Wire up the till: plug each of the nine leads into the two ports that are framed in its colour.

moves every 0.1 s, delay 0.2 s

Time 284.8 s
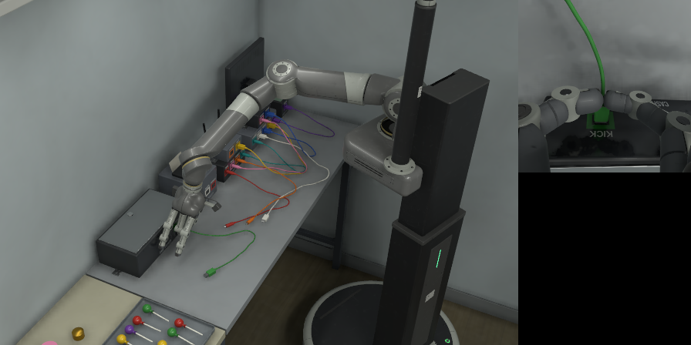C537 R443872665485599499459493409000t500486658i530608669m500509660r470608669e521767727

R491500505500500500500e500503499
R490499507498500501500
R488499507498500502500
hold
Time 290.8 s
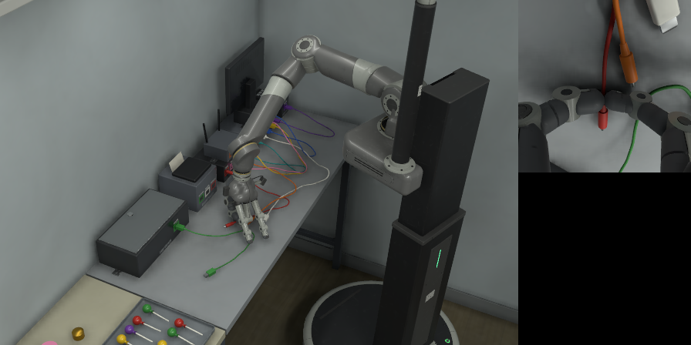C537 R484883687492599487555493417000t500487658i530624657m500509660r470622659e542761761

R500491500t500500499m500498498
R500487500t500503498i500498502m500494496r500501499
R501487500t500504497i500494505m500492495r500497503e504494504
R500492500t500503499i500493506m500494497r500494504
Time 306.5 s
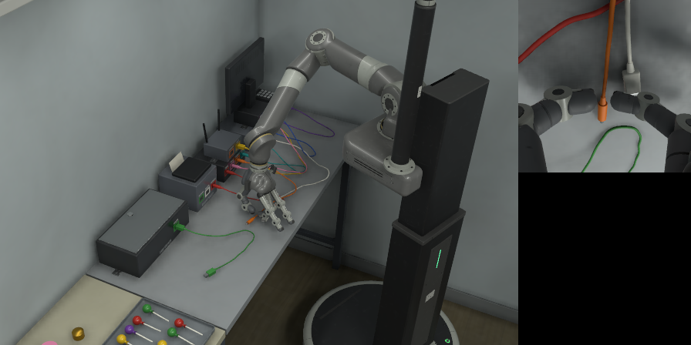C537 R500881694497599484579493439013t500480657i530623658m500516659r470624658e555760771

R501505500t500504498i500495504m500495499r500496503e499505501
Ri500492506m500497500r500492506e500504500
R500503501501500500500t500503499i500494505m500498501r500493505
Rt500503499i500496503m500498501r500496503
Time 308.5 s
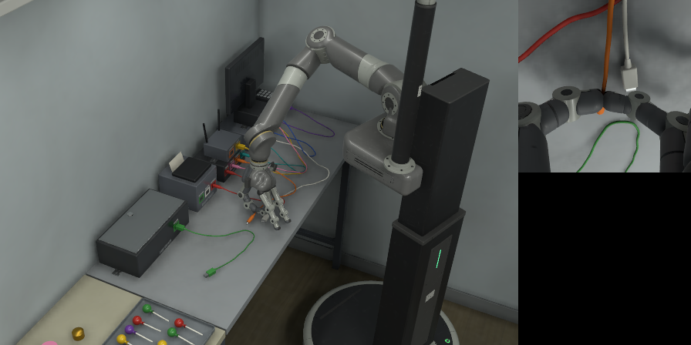C537 R500878694497599485579493438000t500487657i530609670m500507658r470609669e555758771

R500487500i500506496e504494502
R500481500e506490504
R500480500e505488503
R500485500
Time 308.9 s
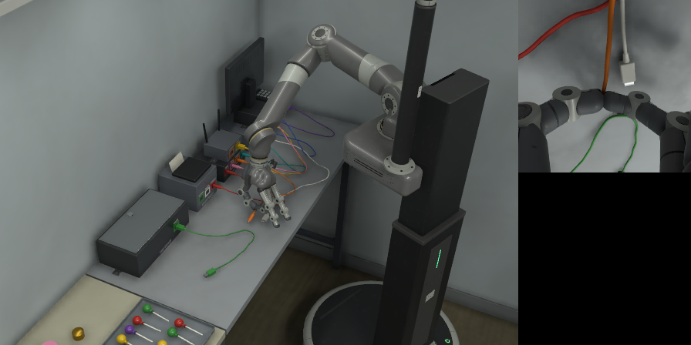C537 R500874694497599485579493439000t500487658i530611669m500507658r470607670e556756771

R500491499
hold
hold
hold
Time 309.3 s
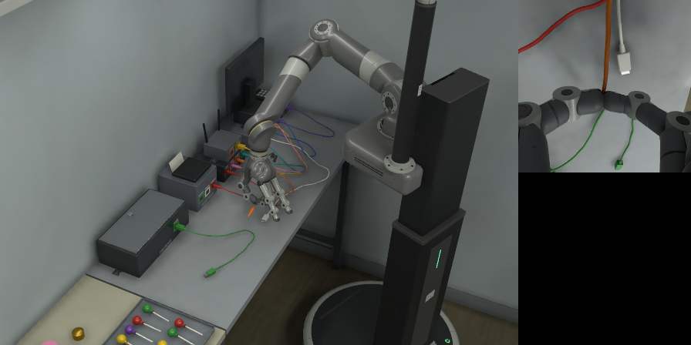C537 R500868694497599485579493438000t500487658i530614666m500507658r470607670e557752772

hold
R500507501
R500514501
R500522500
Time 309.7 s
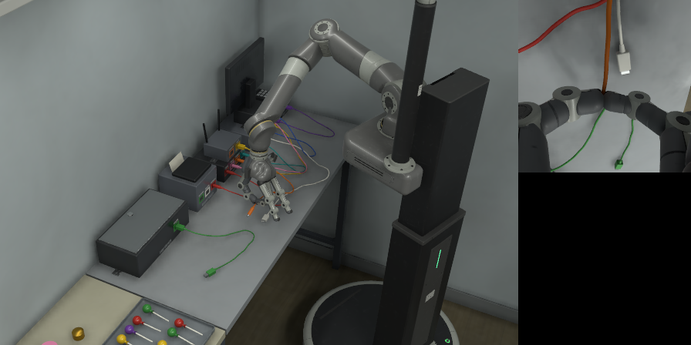C537 R500868694497599485579493439000t500487658i530614666m500507658r470607670e557752772

R500526500e496518499
R501524500e497518499
R500518500t500503499m500498499r500499500e498514499
R500512500t500502499i500499500m500499500r500498501
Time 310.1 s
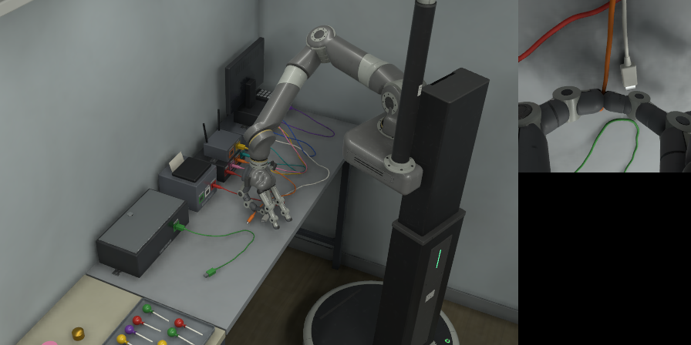C537 R500878695497599485579493439000t500487657i530614666m500507658r470607670e555757771

R500507500i500500499r500499500
Rt500500499i500505496m500501500r500505497
Rt500496500i500507495m500506501r500512492
Rt500493500i500512491m500509501r500517488
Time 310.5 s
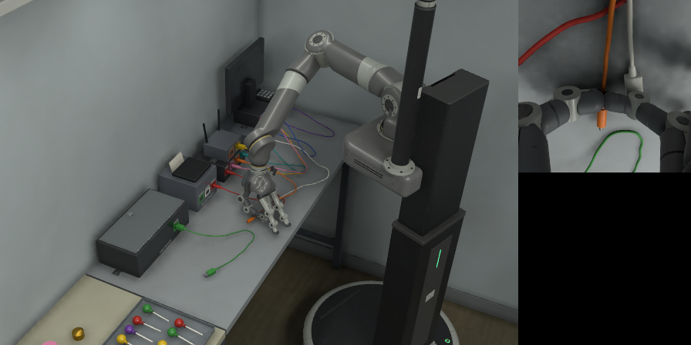C537 R500882695497599484579493439000t500488658i530610669m500507658r470606670e554762771

Ri500507495m500510502r500514490
Ri500505496m500509503
Ri500505495m500508503
Rm500507503
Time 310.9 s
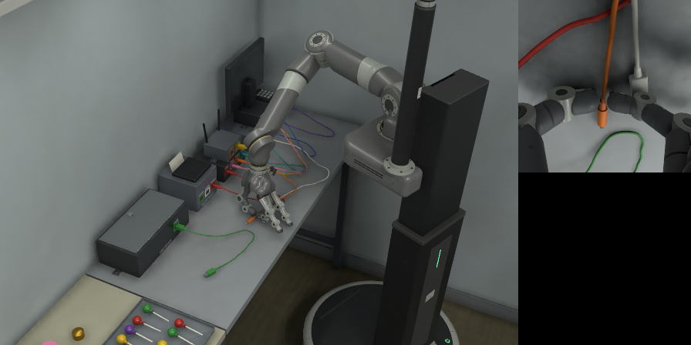C537 R500882695497599485579493438009t500482658i530619662m500514658r470624658e554762771

Ri500503497m500506503r500502498
Ri500503497
R501502499i500503497
Ri500503497m500503503
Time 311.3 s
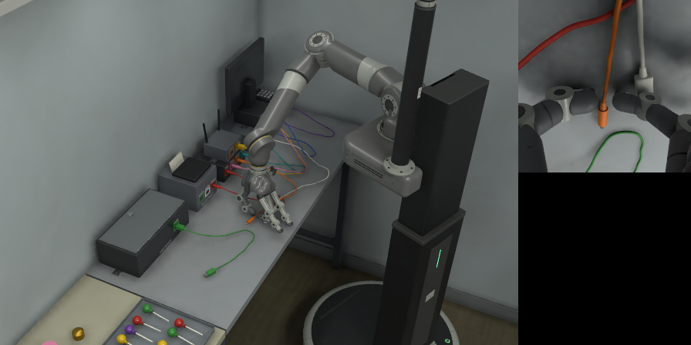C537 R499882695497599484579493438014t500481657i530619662m500518659r470623659e554762771

Ri500503497
Ri500503497
Ri500503497
Ri500503497m500502503
R500503497i500504496
R498504496
R498505496i500506495
R499505497501499500500t500504500i500509492m500497501r500502498
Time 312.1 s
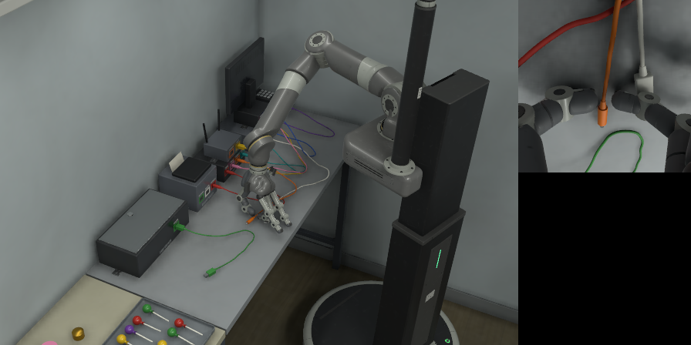C537 R499882694497599484579492439013t500481657i530615665m500517660r470623659e554762770

Rm500495500
R501504500501500501500t500504501m500495500
Rt500504501m500495500
Rt500504500m500495500
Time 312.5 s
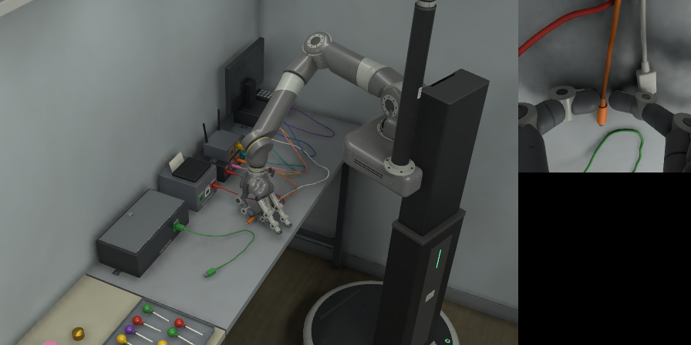C537 R499883693498599484579492439007t500484657i530619662m500514660r470622659e552762769

R500504502t500504500m500495500
R501503502t500504499m500496500
R501499502t500500499m500499499
R501494502t500502498i500504496m500496498r500501499
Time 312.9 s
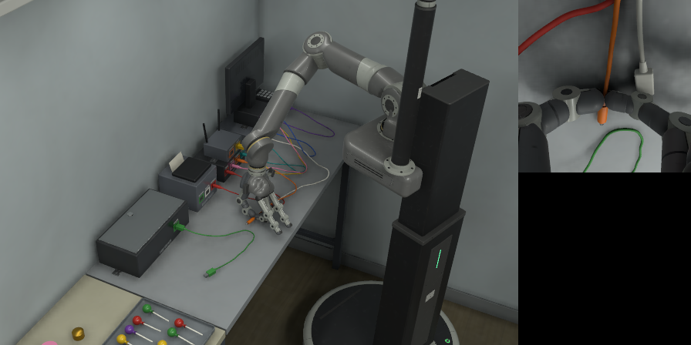C537 R499883693498599484579492439000t500487658i530619662m500510660r470622659e553762769

R500489501t500503498i500501499m500494497r500498502
R500487500i500497502r500494505
R500492500t500502499i500497503m500496498r500494505
hold
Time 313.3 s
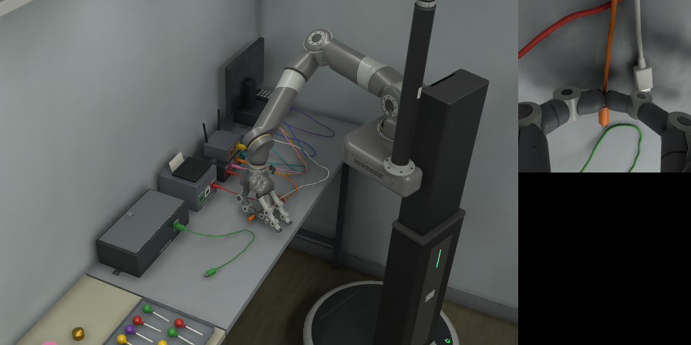C537 R499879693497599485579493439000t500488658i530618663m500509660r470620661e553760770

R500500500
hold
R500499500i500499500
R500495503499502501500
R499488507498505502500i500497502e515497511
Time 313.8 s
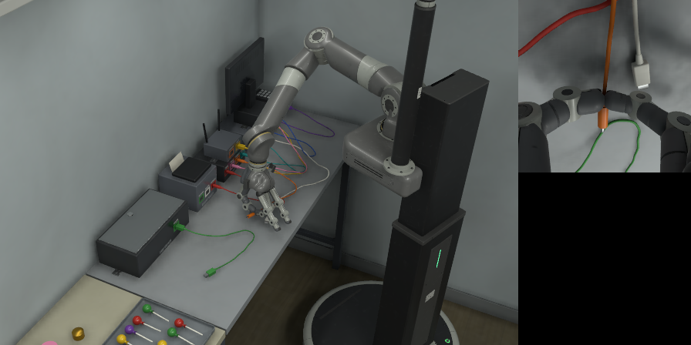C537 R499878693497599485579493439000t500488658i530615665m500509660r470615665e553758770

R499479515497510503500i500495503e526496517
R499473522497516504500
R498471531498522504500t500502499i500496503
R496471537500527502500t500503499i500496502m500496498r500499501
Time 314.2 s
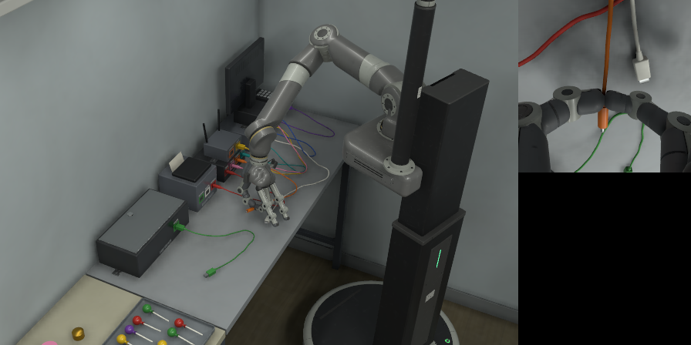C537 R498873697493598483574494433000t500488658i530611667m500509660r470615665e560757774

R495474542502530499500t500503498i500494503m500495497r500497502e528484511
R495479545503532497500t500504498i500494503m500494497r500496503
R494482547503533495500i500493504m500493496r500496503
R493483547503534494500i500493504r500495503e507488500
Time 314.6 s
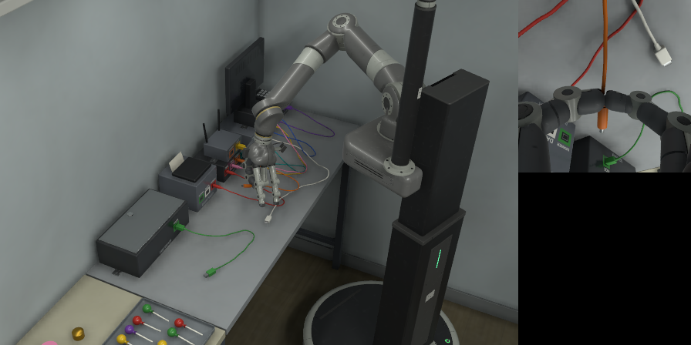C537 R497860712484598488543496410000t500488658i530605671m500509660r470613666e574749780

R493489546502533491500t500505497i500494503r500497502
R492497544501530489500
R492505538500526487500i500498501r500497502
R492511531499521487500t500504498r500497502e482511495
